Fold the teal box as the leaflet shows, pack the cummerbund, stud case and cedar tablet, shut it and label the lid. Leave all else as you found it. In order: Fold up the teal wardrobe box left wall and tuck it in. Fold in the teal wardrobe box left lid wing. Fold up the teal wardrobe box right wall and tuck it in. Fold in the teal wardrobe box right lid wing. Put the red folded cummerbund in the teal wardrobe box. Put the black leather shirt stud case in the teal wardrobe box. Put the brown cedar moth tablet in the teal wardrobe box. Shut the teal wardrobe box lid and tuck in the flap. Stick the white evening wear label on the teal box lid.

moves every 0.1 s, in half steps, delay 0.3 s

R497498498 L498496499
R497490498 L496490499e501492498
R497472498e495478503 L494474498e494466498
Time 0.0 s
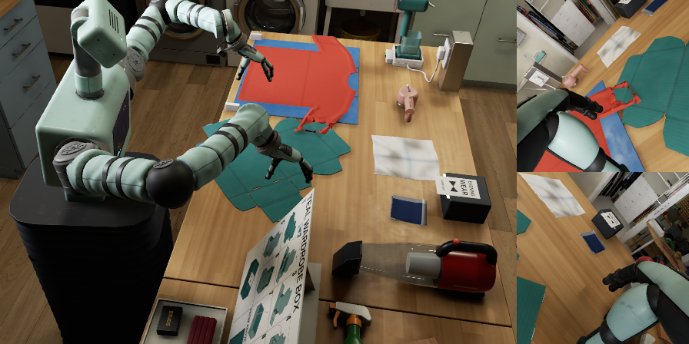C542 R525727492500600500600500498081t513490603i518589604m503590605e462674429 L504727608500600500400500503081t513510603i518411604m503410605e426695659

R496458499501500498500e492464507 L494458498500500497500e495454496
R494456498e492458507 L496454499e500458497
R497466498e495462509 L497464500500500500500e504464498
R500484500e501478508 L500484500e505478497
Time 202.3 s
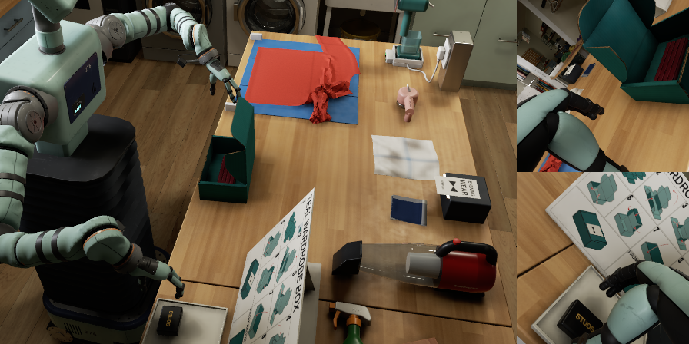C542 R451747415500600500599500490064t513501605i518578606m503578605e362727437 L480737597511599492422514560081t513510603i518415605m503411605e430711683

R499496504
hold
hold
R499498504
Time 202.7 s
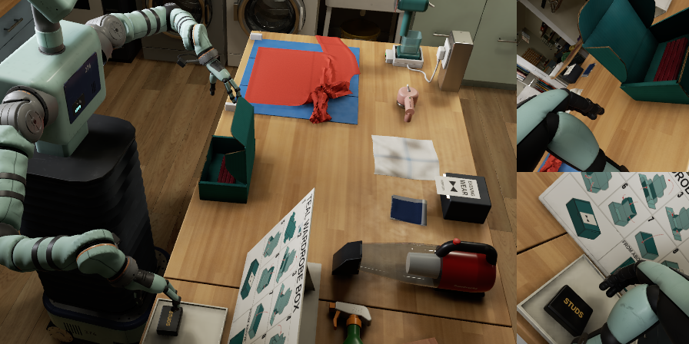C542 R451748412500600500599500490064t513501605i518578606m503578605e363727437 L480737597511599492422514560081t513510603i518415605m503411605e429711683

L498498503
L499498504
hold
R499496502
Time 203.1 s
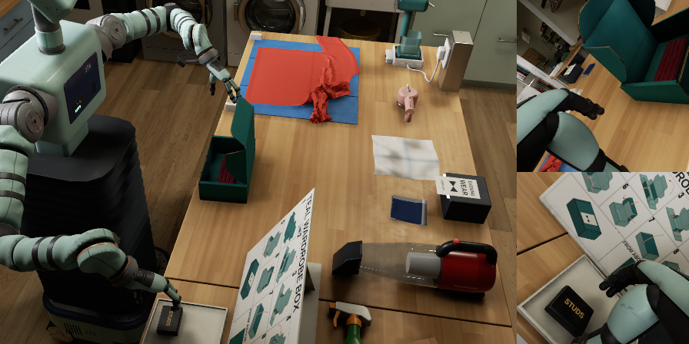C542 R451748413500600499599500490064t513501605i518578606m503578605e363727437 L480737597511599492422514560081t513510603i518415605m503411605e429711683

hold
R506512502
R520540503500498500500
R522554505500496500500
R513552503
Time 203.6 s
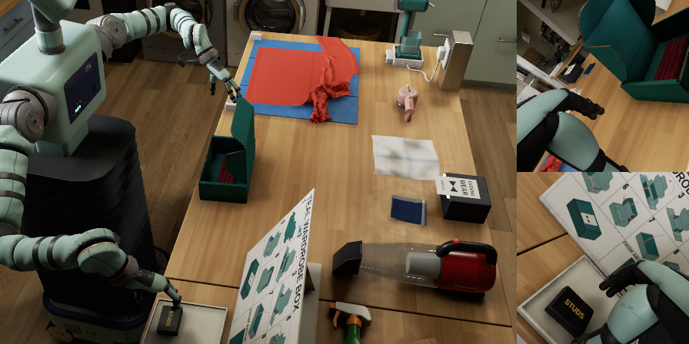C542 R451748413500600499599500490064t513501605i518578606m503578605e363728437 L480737598511599492422514560081t513510603i518415605m503411605e429711683

R502546501
R497538500
R496526502
R498510503
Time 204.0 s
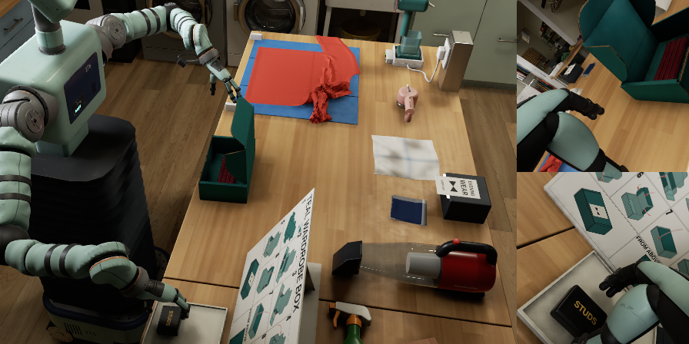C542 R455760413500600500600500492064t513501605i518578606m503578605e366733440 L480737598511599492422514560081t513510603i518415605m503411605e429711683

R499500502
hold
Rt500504500i500496500m500495500
hold
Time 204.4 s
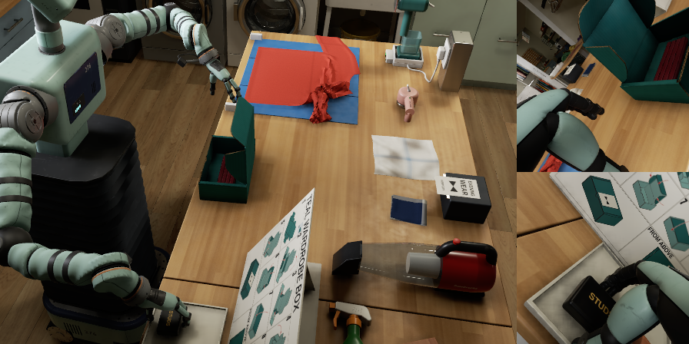C542 R455765413500600500600500492064t512501605i518578606m503578605e366735441 L480737598511599492422514560081t513510603i518415605m503411605e429711683

Rt500505500i500496500m500495500
Rt500505500i500496500m500495500
Rt500505500i500496500m500495500
Rt500505500i500496500m500495500
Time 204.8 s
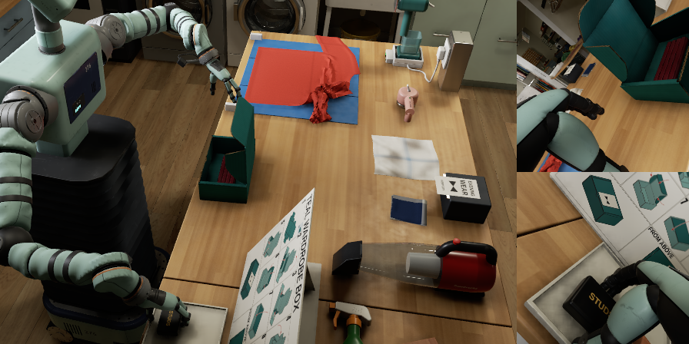C542 R455765413500600500600500492059t512502604i518574606m503574605e366735441 L480737598511599492422514560081t513510603i518415605m503411605e429711683

Rt500505500i500496500m500495500
Rt500506500i500496500m500495500
Ri500495500m500495500
Rt501506500i500495500m500495500
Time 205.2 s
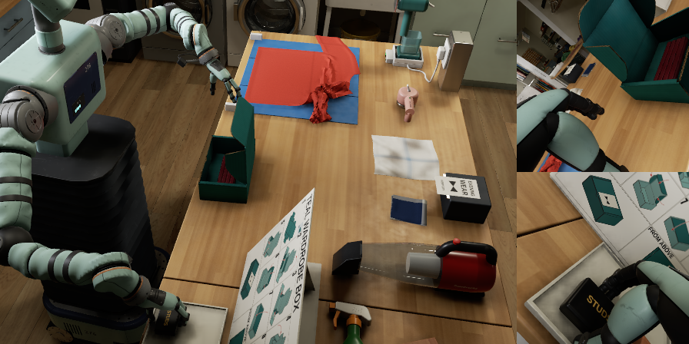C542 R455765413499600500600501492051t512505604i518569606m504568605e366735441 L480737598511599492422514560081t513510603i518415605m503411605e429711683

Rt501501500i500495500m500499500
Rt501505500i500497499m500499499
Rt501514499i500493499m500496499
Rt501523497i500488497m500493498
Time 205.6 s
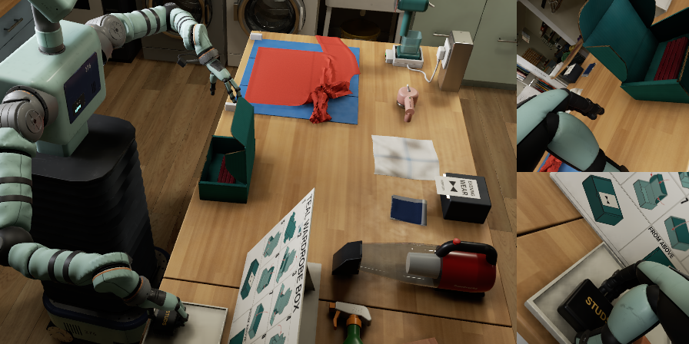C542 R455765413500600500600500492045t513507604i518564605m504564605e366735441 L480737598511599492422514560081t513510603i518415605m503411605e429711683

R499484502t501524496i500486497m500492498
R499464502t501524496i500485497m500491498
R500444503
R502432504e511474489
R508428509
R519428515
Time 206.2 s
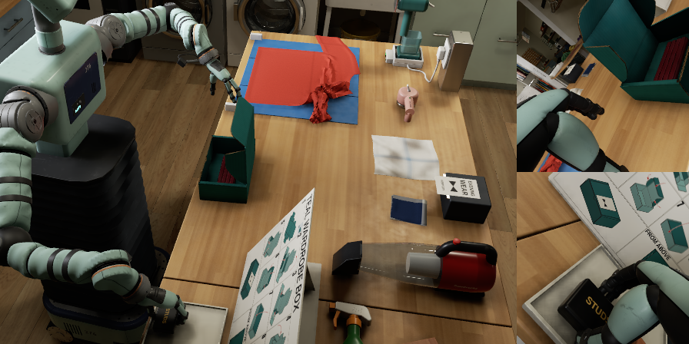C542 R455760413500600500600500491043t512509604i518564605m503564605e366732439 L480737597511599492422514560081t513510603i518415605m503411605e429711683

R519444515
R508474509
R500492503
hold
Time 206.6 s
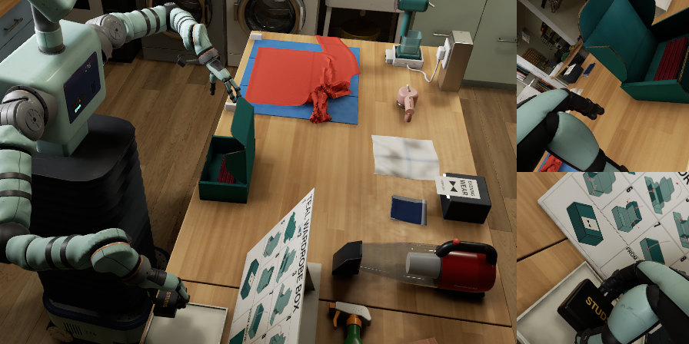C542 R458746415500600499600500491043t512509604i518564605m503564605e370725437 L480737598511599492422514560081t513510603i518415605m503411605e429711683

hold
R513494541501502498500
R528492584500504500500
R530492598
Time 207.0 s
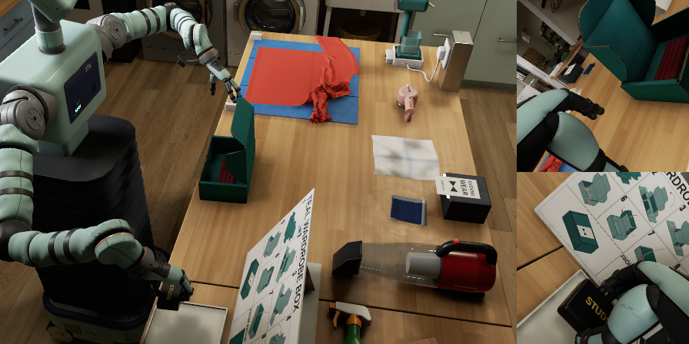C542 R459744416500600500600500492043t512509604i518564605m503564605e370725437 L480737598511599492422514560081t513510603i518415605m503411605e429711683

R526494600501502498500e526514513
R519494599501502498500e527516514
R514494598e527510511
R511496598e530508511
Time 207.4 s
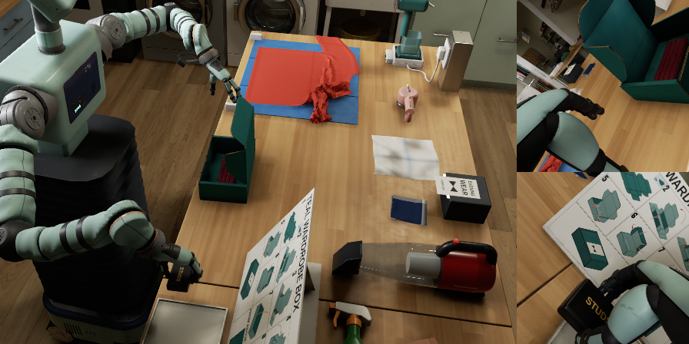C542 R465743433500600499599500489043t512509604i518564605m503564605e374727439 L480737598511599492422514560081t513510603i518415605m503411605e429711683

R509494599e534506515
R509494599e539506518
R509494599e545506520
R509496599e550508524
